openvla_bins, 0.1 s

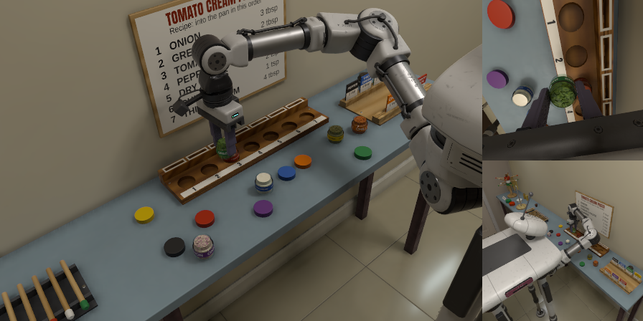R -38 -36 943, 9 77 63, -64 -44 63, 40. Base. Camera 1379, -8 -77 -63

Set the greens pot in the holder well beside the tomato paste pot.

119 133 134 128 129 129 69 128 128 128
